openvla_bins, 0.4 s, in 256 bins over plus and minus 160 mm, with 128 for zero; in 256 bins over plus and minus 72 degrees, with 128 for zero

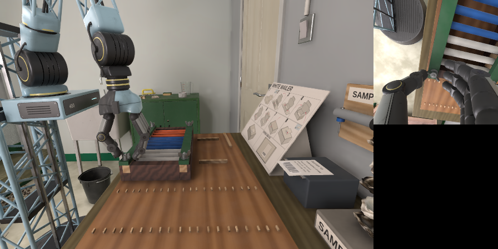R -177 74 575, 5 96 27, 99 -8 9, 37, tips 0 -31 176, 30 29 178, 0 29 178, -30 29 178. Camera 322, -5 -96 -27

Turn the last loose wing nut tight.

124 128 134 128 128 128 64 128 127 128 128 128 128 128 128 128 128 128 128
